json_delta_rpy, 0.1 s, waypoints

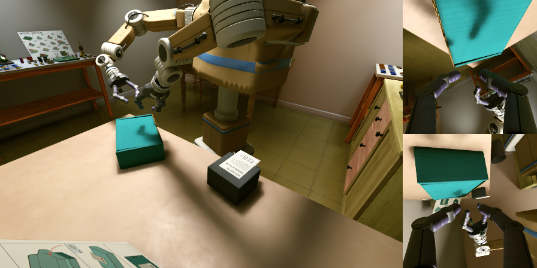R 418 -173 143, -17 87 -47, -98 -9 19, 29, tips 0 -23 146, 0 22 146. L 391 -30 150, 15 -65 -75, 94 -14 31, 30, tips 0 23 146, 0 -23 146. Base. Camera 585 650 465, -46 -70 -54, -84 54 2

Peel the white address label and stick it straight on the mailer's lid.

{"right": {"position": {"x": -0.3, "y": 0.2, "z": -0.1}, "rotation": {"roll": 0.3, "pitch": 0.0, "yaw": -0.4}, "thumb": {"thumb_x": 0.0, "thumb_y": -0.2, "thumb_z": 0.0}, "index": {"index_x": 0.0, "index_y": 0.4, "index_z": 0.1}}, "left": {"position": {"x": -0.1, "y": -0.1, "z": -0.2}, "thumb": {"thumb_x": 0.0, "thumb_y": 0.1, "thumb_z": 0.0}, "index": {"index_x": 0.0, "index_y": 0.1, "index_z": -0.4}}, "base": {"forward": -8.8, "left": -15.3, "turn_left": 7.5}}
